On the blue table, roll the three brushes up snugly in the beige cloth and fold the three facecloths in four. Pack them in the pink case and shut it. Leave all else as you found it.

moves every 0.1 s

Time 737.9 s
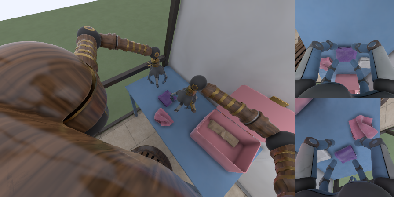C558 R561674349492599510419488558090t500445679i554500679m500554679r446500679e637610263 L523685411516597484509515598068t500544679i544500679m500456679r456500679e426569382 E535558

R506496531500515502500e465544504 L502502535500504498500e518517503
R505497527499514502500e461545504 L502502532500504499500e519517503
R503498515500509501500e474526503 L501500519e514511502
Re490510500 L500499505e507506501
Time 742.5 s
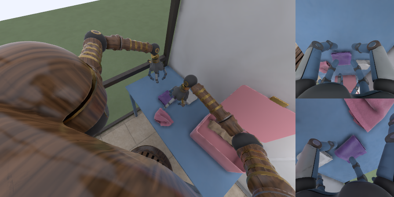C558 R558693368489599513434483573060t500456679i646500657m500535679r354500658e615631267 L524687423516597483513515598068t500544679i544500679m500456679r456500679e431574383 E535558

R498506503501501501500t500503499m500498499
R499507502t500503498i497500502m500491497r501500501
R499507502t500503500i500499500m500499500r500501500
R498507503501501500500t500503501i501500500r500500499
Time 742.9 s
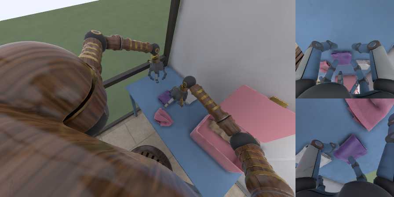C558 R557697370488598513435482574047t500463678i644500658m500530677r354500658e614632267 L524687423516597483513515598068t500544679i544500679m500456679r456500679e431574383 E535558

R498506503t500503501
R498506503t500502499m500498499r499500499
R498506503t500506497i495500504m500491496r500500499
R498507503501501501500t500502500i499500500m500501500r495500496
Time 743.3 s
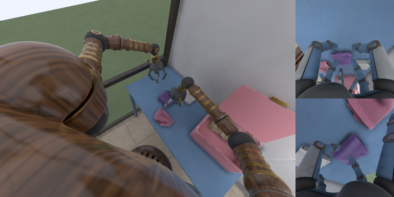C558 R557700372488598514436482574045t500466678i646500658m500531678r358500661e612632269 L524687423516597483513515598068t500544679i544500679m500456679r456500679e431574383 E535558

R498507503i501500499
R498506502r497500497
R499504501r496500496
R499501500m500501501
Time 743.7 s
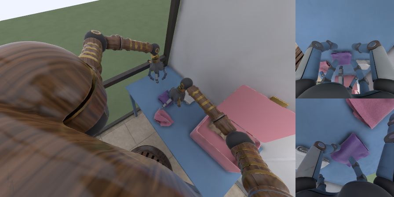C558 R556704374487598514436481575045t500467679i646500657m500532678r358500661e610633269 L524687423516597483513515598068t500544679i544500679m500456679r456500679e431574383 E535558

Rr497500497
Rr497500497
hold
Rr497500497
R501499499
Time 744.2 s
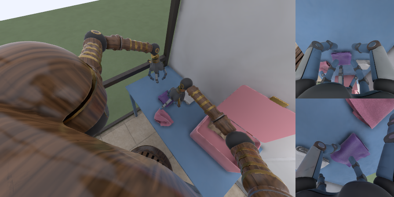C558 R556704374487598515436481575046t500467679i646500657m500533679r360500663e610633269 L524687423516597483513515598068t500544679i544500679m500456679r456500679e431574383 E535558

R500504499r497500497
R499510499r497500497
R499513500r497500497
R500513500
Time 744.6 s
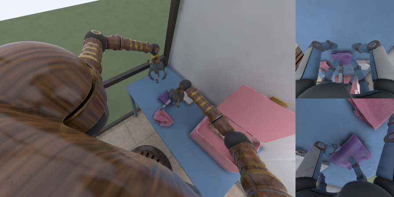C558 R555710374487598514436481575046t500467679i646500657m500533679r363500665e609634269 L524687423516597483513515598068t500544679i544500679m500456679r456500679e432574383 E535558

R500511499
R499509499
R500506499r494500495
R500504498
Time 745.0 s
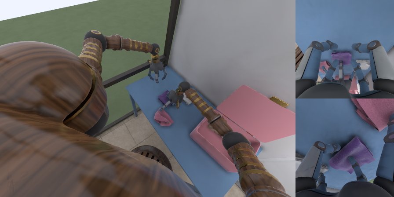C558 R555714374487598514436481575046t500467679i646500657m500533679r362500664e607635269 L524687423516597483513515598068t500544679i544500679m500456679r456500679e432574383 E535558

R500503498
R500503499r495500496
R500501499r495500496
Rr495500496
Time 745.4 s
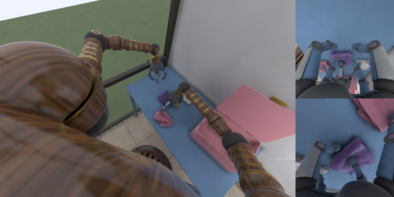C558 R555715374487598515436481575045t500468679i646500657m500533679r357500660e607636269 L524687423516597483513515598068t500544679i544500679m500456679r456500679e432574383 E535558

Rr496500496
hold
R500499499501501501500t500502501m500497500r498500498
R498500501503501503500t500504500m500495500
